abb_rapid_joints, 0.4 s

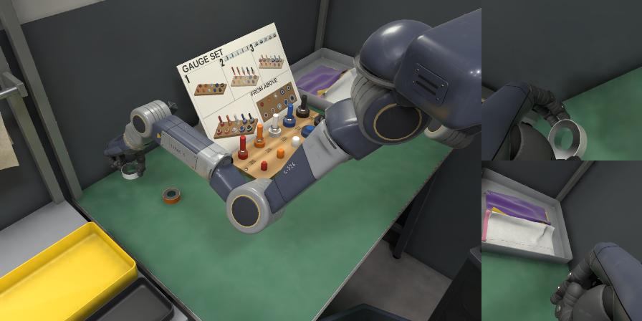R joints -11 37 40 122 -4 -113 -31, 450 -297 1092, 9 0 -100, 100 -4 9, 0, tips 21 44 80, 17 48 124, 6 43 74, -10 40 66, -22 39 60. L joints 65 43 -39 64 19 -62 11, 511 598 916, 1 1 -100, -76 -65 -2, 41, tips 15 -19 124, 24 -74 125, 6 -75 125, -10 -42 56, -22 -42 51. Torso joints 664. Base. Camera -311 602 1602, 71 -27 -65, -36 -93 0
T_ROB_R: MoveAbsJ [-11.4,36.8,40.2,122.2,-4.1,-112.7,-31.2], vmax, fine, tool0;
T_ROB_R: g_MoveTo 0.0;
T_ROB_R: Set_thumb [20.8,44.4,80.0];
T_ROB_R: Set_index [17.2,47.5,124.4];
T_ROB_R: Set_middle [5.8,43.5,74.1];
T_ROB_R: Set_ring [-10.0,39.8,66.2];
T_ROB_R: Set_little [-22.0,38.8,59.8];
T_ROB_L: MoveAbsJ [64.8,43.5,-38.7,64.0,18.5,-61.9,11.3], vmax, fine, tool0;
T_ROB_L: g_MoveTo 40.8;
T_ROB_L: Set_thumb [15.4,-18.9,124.2];
T_ROB_L: Set_index [23.6,-74.2,125.1];
T_ROB_L: Set_middle [6.4,-75.3,125.1];
T_ROB_L: Set_ring [-10.0,-42.0,56.2];
T_ROB_L: Set_little [-21.9,-41.9,51.1];
Set_torso [664.4];
Set_base [0.0,0.0,0.0];

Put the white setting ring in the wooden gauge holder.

T_ROB_R: MoveAbsJ [-11.4,36.8,40.1,122.2,-4.1,-112.8,-31.2], vmax, fine, tool0;
T_ROB_R: Set_thumb [20.9,44.4,80.7];
T_ROB_R: Set_index [17.1,47.5,124.5];
T_ROB_R: Set_middle [5.8,43.5,74.0];
T_ROB_R: Set_ring [-10.1,40.0,66.4];
T_ROB_R: Set_little [-22.7,38.6,60.4];
T_ROB_L: MoveAbsJ [69.0,32.9,-42.8,83.4,15.5,-70.1,11.3], vmax, fine, tool0;
T_ROB_L: g_MoveTo 26.3;
T_ROB_L: Set_thumb [17.5,-43.9,118.1];
T_ROB_L: Set_index [22.4,-61.9,122.4];
T_ROB_L: Set_middle [6.2,-62.9,121.4];
T_ROB_L: Set_ring [-10.5,-41.5,56.8];
T_ROB_L: Set_little [-21.4,-41.5,51.3];
Set_base [0.0,-0.2,0.0];
